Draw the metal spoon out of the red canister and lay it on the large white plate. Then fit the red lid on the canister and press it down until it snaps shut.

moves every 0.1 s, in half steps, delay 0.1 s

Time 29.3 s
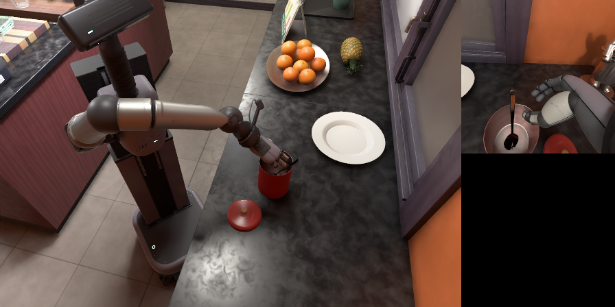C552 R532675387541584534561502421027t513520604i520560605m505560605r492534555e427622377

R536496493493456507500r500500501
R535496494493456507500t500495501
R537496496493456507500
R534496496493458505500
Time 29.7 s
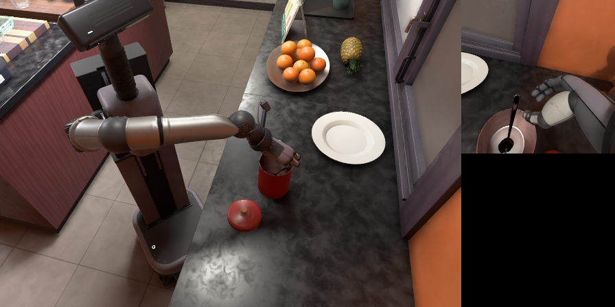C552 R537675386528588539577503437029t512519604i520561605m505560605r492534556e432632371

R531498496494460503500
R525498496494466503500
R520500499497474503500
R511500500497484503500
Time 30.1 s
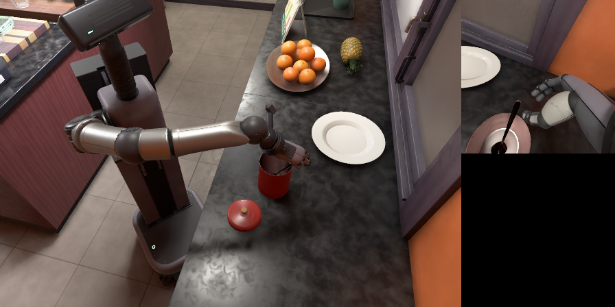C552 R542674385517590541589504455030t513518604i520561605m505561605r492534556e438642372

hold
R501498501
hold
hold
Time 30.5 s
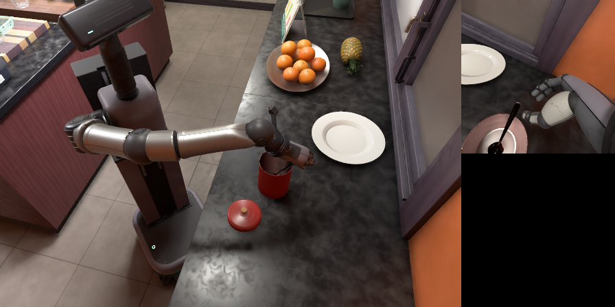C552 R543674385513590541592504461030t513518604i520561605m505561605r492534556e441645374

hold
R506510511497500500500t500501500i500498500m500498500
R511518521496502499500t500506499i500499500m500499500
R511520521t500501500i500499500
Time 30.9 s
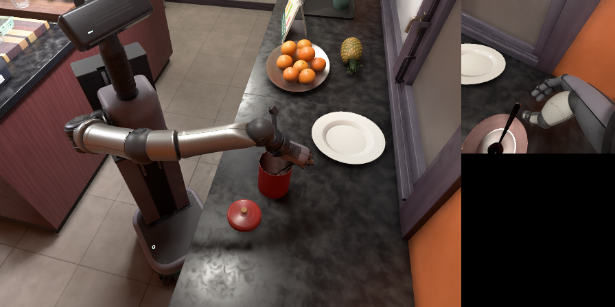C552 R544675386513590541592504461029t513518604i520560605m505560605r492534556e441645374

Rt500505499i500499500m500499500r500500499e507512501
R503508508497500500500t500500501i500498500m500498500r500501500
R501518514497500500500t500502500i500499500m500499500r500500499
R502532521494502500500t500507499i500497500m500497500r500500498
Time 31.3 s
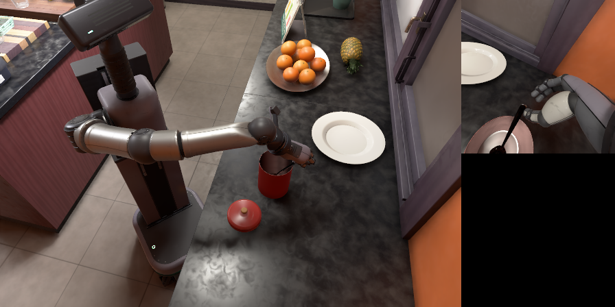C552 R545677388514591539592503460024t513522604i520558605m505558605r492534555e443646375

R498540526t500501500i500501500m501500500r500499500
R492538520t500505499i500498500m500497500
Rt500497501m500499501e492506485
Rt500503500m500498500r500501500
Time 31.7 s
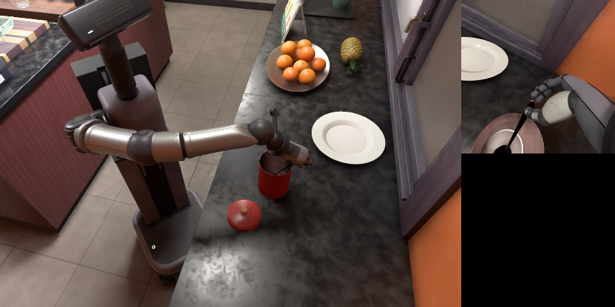C552 R545683391514592537591502460018t513526604i520557605m505556605r492533555e443647375

R496504502t500497500m500501500r500501501
Rt500502500i500497500m500496500
Rt500503500m500495500
Rt500503500i500497500
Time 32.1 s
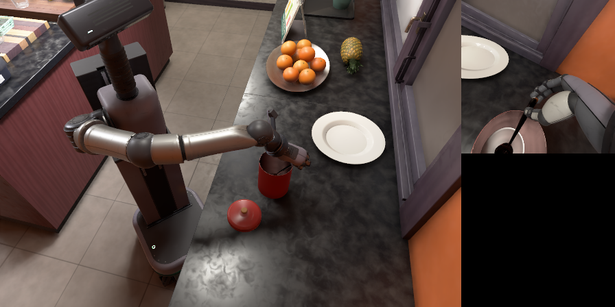C552 R544684391514592537591502459016t513526604i520555605m505554605r492534556e442648373

Rt500503500i500497500m500495500
Rt500503500i500497500m500495500
Ri500496500m500495500
Rt500503500i500496500m500495500
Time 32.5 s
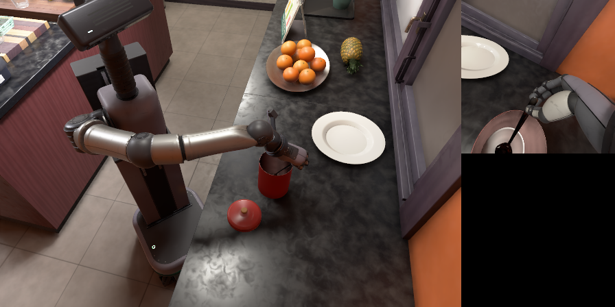C552 R544684391514592537591502459007t513530604i520551605m505548605r492534556e442648373

Rt500503500i500496500m500495500
Rt500503500i500496500m500496500
Rt500504500i500496500
Rt500499500m500499499
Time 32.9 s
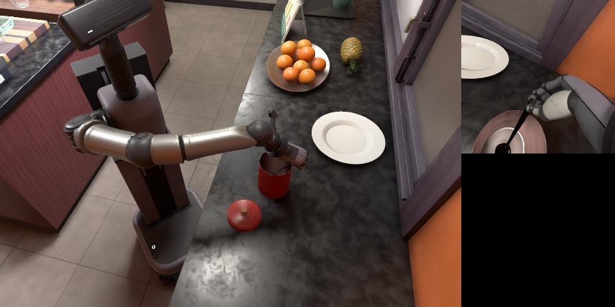C552 R544684391514592537591502459001t513532604i520547605m505543606r492534556e442648373

Rt500506498i500498499m500496498r500500499
Rt501512495i499496498m499493496r500500497
Rt501517493i498494497m499492496
Rm499492496
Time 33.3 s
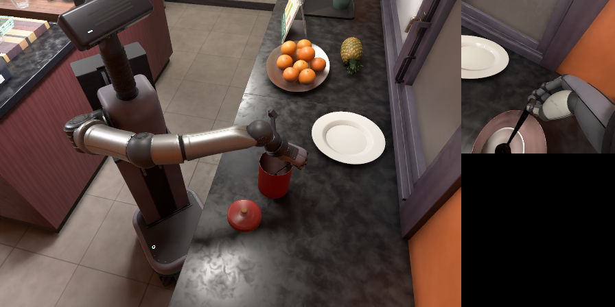C552 R544684391514592537591502459000t513533604i520546605m505542605r492534554e442648373

Ri499493497r500500498
Ri499493497r500500498
Rr500500498
Rr500500498
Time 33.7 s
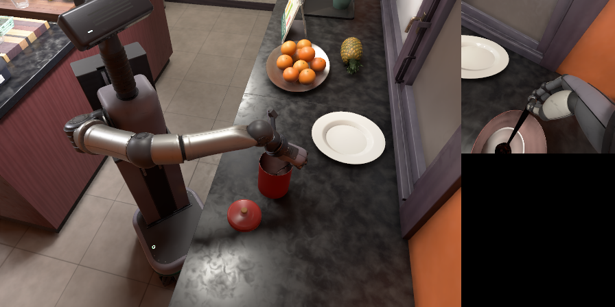C552 R544684391514592537591502459000t513534604i520545605m506542605r492534551e442648373

hold
Rr500500498
hold
Rr500501498
R499498501
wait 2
R492484500501500499500r500501499
R484470496503500497500
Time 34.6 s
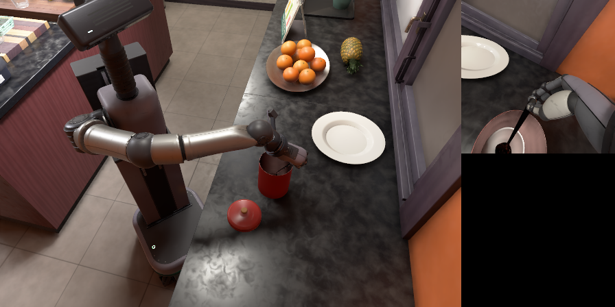C552 R544684391514592537591502459000t513534604i520545605m506542605r492535548e442648373

R474446490508502494500
R465430485514506494500
R459414479518510492500
R455406478521512489500
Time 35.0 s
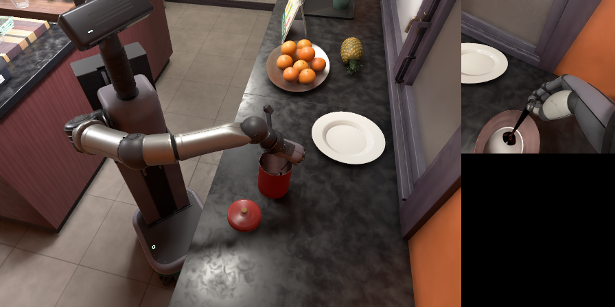C552 R541676390517590541591502458000t513534604i519545604m506542605r492536547e438645370

R454400477523516486500
R450400478528518485500
R450404484530520482500
R451412491532522477500
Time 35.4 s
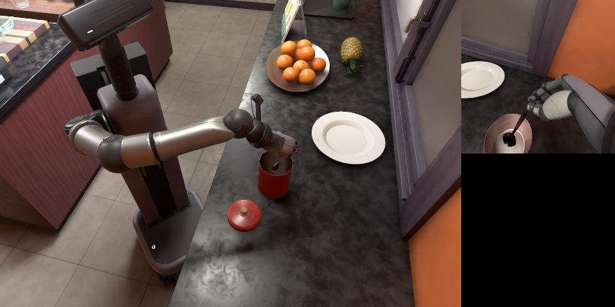C552 R534661386527582550587501451000t513534604i519545604m506542605r492536547e430639363

R456424498532522477500
R459434503530522476500
R466446504526518480500
R473460505521514484500e453474492
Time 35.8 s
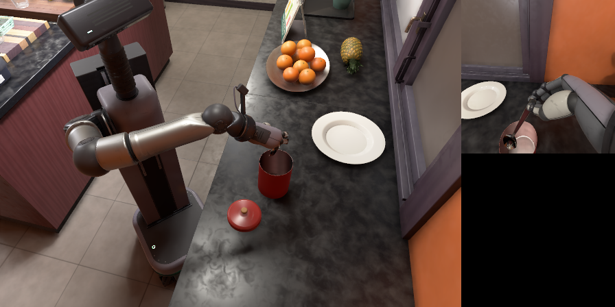C552 R528649386543569558581500441000t513534604i519545604m506542605r492536547e419634358

R483474504514508488500e470482497
Re482488499
hold
hold
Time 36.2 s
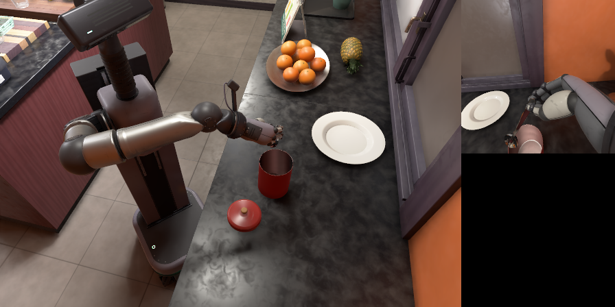C552 R525645386550562561578500437000t513534604i519545604m506542605r492536547e413631357

hold
Ri499495498m499491495
R500500506t501518492i499493497m498490494
R505502515498502496500t501522490i498491497m497488493
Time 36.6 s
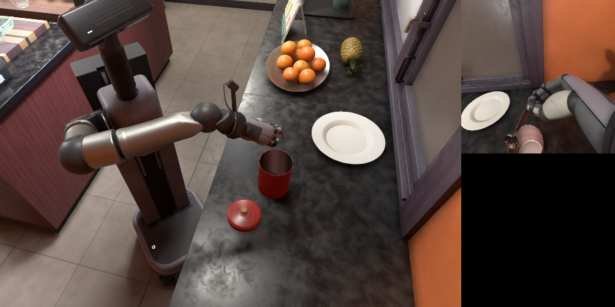C552 R525645386550561561578500437000t514533604i520545604m507542605r492536547e413631356

R511502529497506489500t501523489i498491496
R522504550495512479500
R528506567492514471500e512444557
R533512579490514466500e525458556
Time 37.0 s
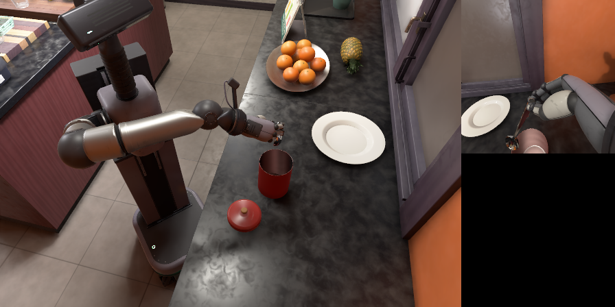C552 R528645390556559558575493434000t514534604i520544604m506541605r492536547e413628359

R535518586489512465500e543496534
R538520589488508462500
R541522589488508457500
R541524586487504452500
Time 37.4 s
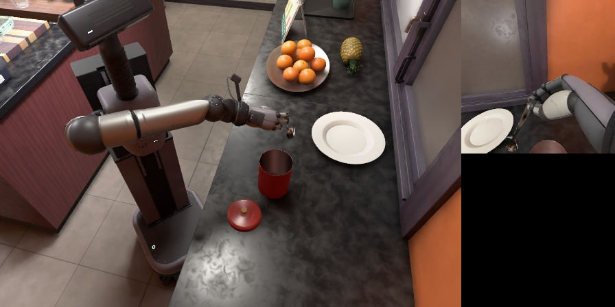C552 R534649402569552550568476430000t514534604i520544604m506541605r492536547e418625365

R539530585487500452500
R536536579482496454500
R533544574481492456500
R530550565480488457500
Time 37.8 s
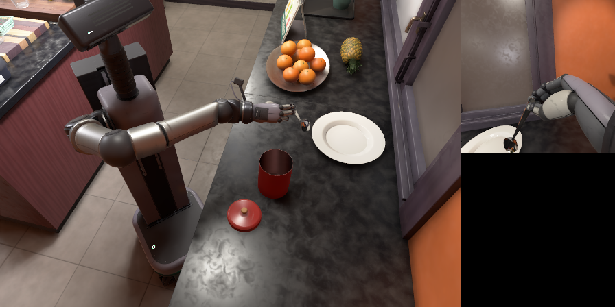C552 R540653415580538546559455433000t514534604i520545604m506541605r492536547e430637366

R528556558478484458500
R525558553479482461500
R523560551477482463500
R523560549476482464500
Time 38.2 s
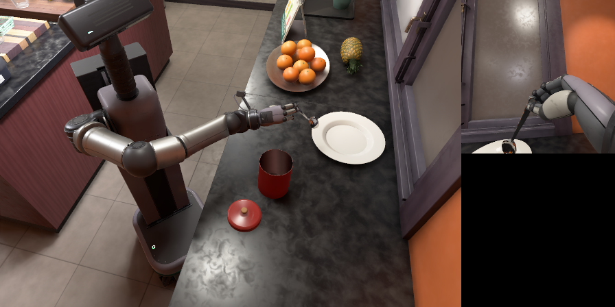C552 R545662423583525549553437443000t514534604i520545605m506541605r492536547e439651368

R522558547477482466500
R519550542479484470500e527580527
R514542535483486477500
R509528522488492484500t499515493i498491496m499493495
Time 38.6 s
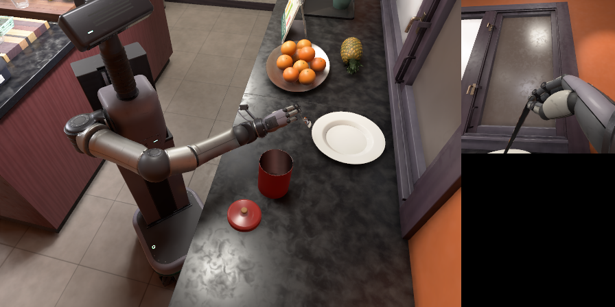C552 R548670430583517554545422456000t514536603i520546605m506541605r492536547e445663372

Rt498512495i498492497m499493496
hold
hold
hold
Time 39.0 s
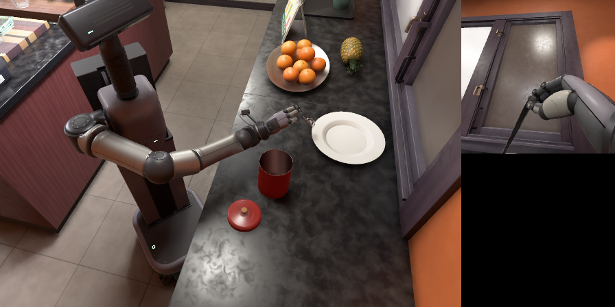C552 R549673432582514555541418460000t515536603i521547605m507541605r492536547e447668375

hold
R499496501497500497500
R497494503493500493500
R497490503485502489500
R496488502481504485500
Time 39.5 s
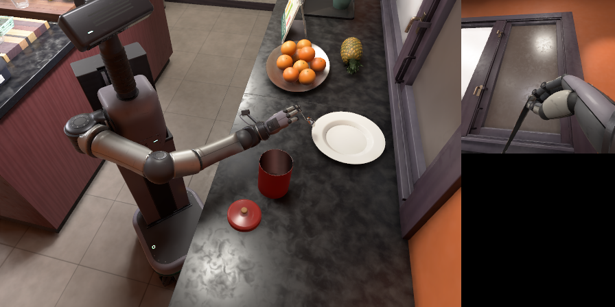C552 R549672432582514555541417461000t515535603i521547605m507541605r492536547e447668375

R496486502477504481500
R494484503474504478500
R496482504472504477500
R496482504471506476500
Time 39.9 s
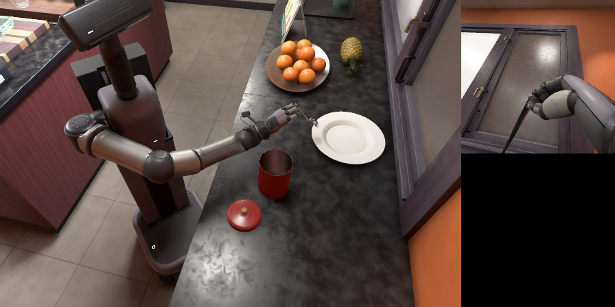C552 R549671433584513552532410470000t515535603i521547605m507541605r492536547e447668375

R497482503472506477500e493552493
R497484503474504478500e494548495
R497486500478504483500e494538495
R497490500482502487500e500516500
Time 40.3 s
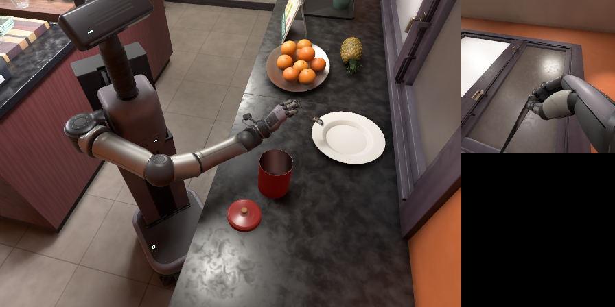C552 R549668433587510548520404483000t515535603i521547605m507541605r492536547e446673374

R497492500490502491500
hold
hold
R499498501
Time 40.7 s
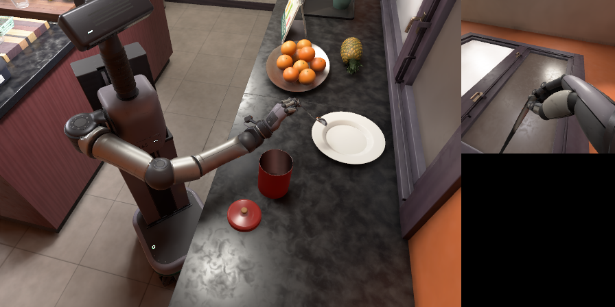C552 R549667433588509546514401491000t515535603i521547605m507541605r492536547e446675374

Rt496513494
hold
R499500501
R499510501e500510500
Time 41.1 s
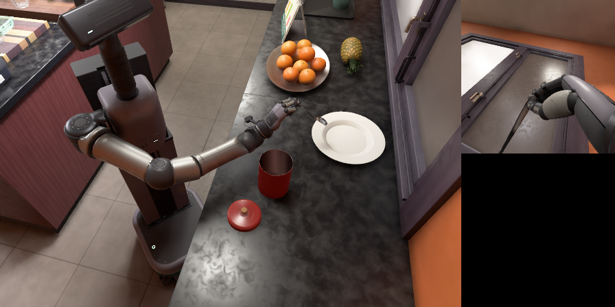C552 R549667433588508546514401491000t514536603i521547605m507541605r492536547e446675374

R499524501e500526500
R499544501e500546500
R499560501e500560500
R499572501e500568500
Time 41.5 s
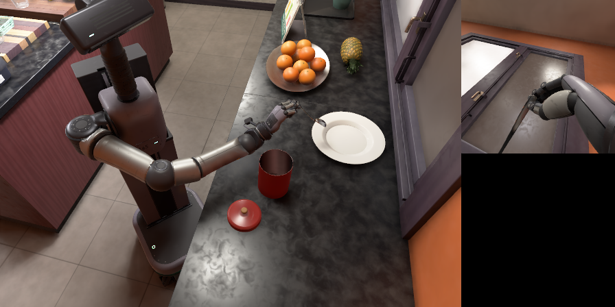C552 R549670433588508546514401491000t514536603i521547605m507541605r492536547e446678374

R499572501e500568500
R499566501e500566500
R499554501e499560499
R500536500e497544497
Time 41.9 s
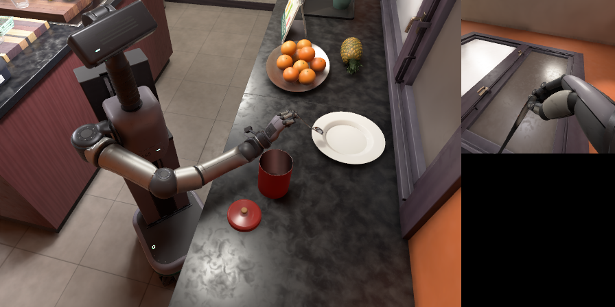C552 R549681433588508546514401491000t514536603i521547605m507541605r492536547e446689374

hold
hold
Rt497512495i498491496
hold
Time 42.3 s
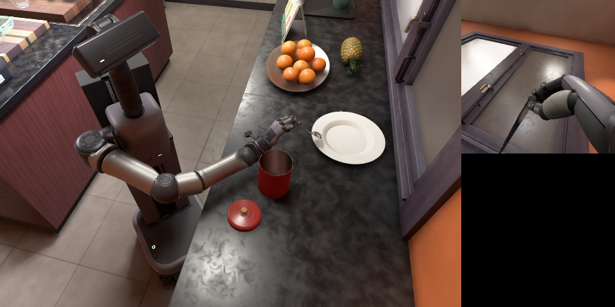C552 R549685433588508546514401491000t514536603i520547605m507541605r492536547e446694374

hold
R497518500500500503500
R499534499500500506500
R500548497501502514500
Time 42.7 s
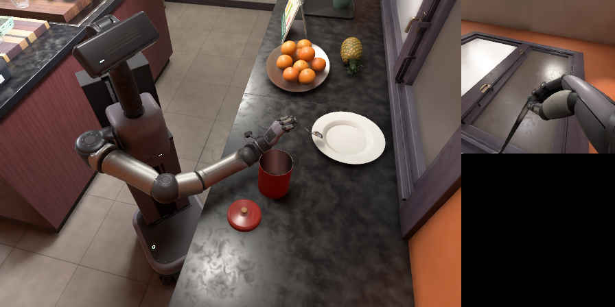C552 R549686433588508546514401491000t514536603i521546605m507541605r492536547e446694374

R504552496501502523500
R507550495500502530500
R507548495500504533500
R508546497500504533500
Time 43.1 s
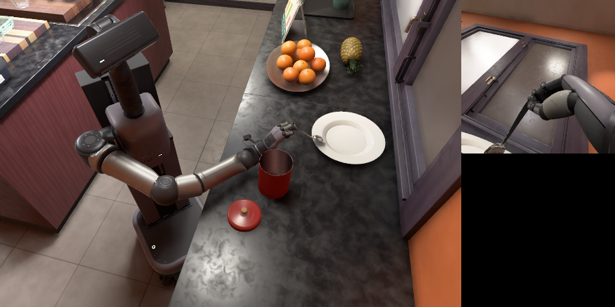C552 R549694432587517545524403490000t513535603i521545604m507542606r492536547e445696374

R507544498500504533500i498494498m497491494
R508542497501504534500t503512496m497489494
R507540498501504534500t506513495m499491495
R508538500501506534500m501492495
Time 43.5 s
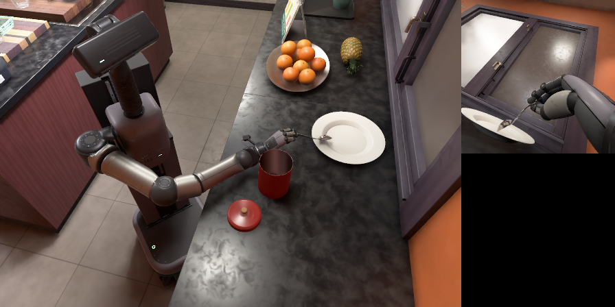C552 R550701432584532544540409489000t509538602i520541603m503541605r492536547e445695373

R510538501501506534500
R510538501503506532500t504513494i498495498e506482508
R511538500503508532500m499490494e502512507
R510534501503508527500e503530508
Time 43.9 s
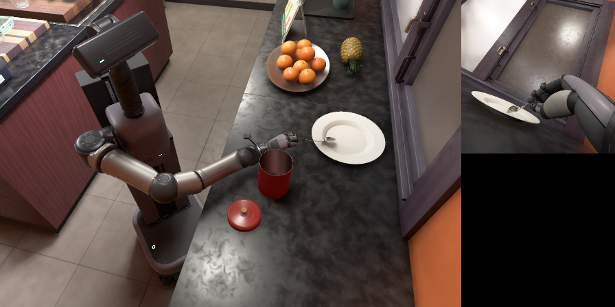C552 R552708431578546542555418487000t510539602i520543604m505543606r492536547e446692373

R509528502502506521500e499544507
Re502534507
hold
hold
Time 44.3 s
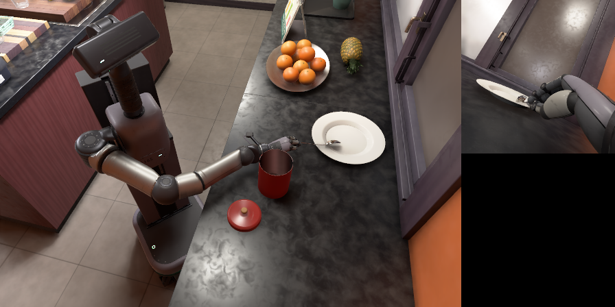C552 R553713432574555540564425484000t510539602i520544605m505543606r492536547e446697374

R500500500
Rt505513494i498493497m500489494
Rt505516492i498491496m499488493
hold
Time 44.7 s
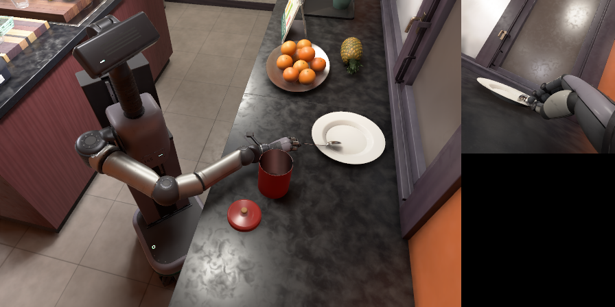C552 R553713432573555540565426483000t510539602i520544605m503543606r492536547e446698375

Rt505509496i499496498m502494495r500499502
Rt502495500i500505500m500505498r500499504
Rt501485502i500510500m499510499r500497506
Rt501484503i501511501m500512500r500498507
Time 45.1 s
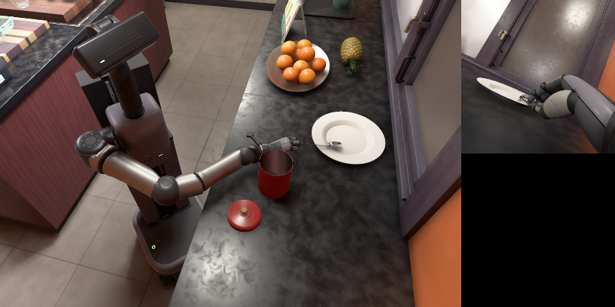C552 R553713432573555540565426484000t511539602i520545605m506544605r492535549e446698375

Rt501487502i499509501m500509501r500499505
Rt500494501i499504501
Rt500498500
R497500500t500498500i500501500m500502500
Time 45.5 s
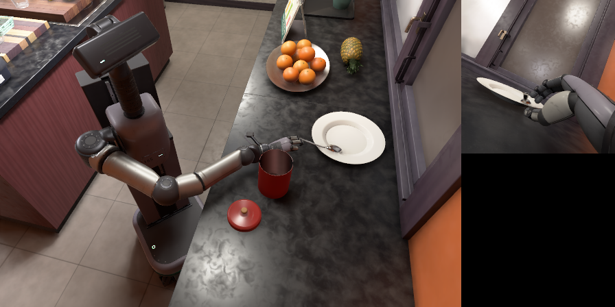C552 R553713432573555540565426483020t512523605i520556606m505555605r492533555e446698375

R486500498
R471500496501500501500
R454498493507500504500
R445498495516498506500
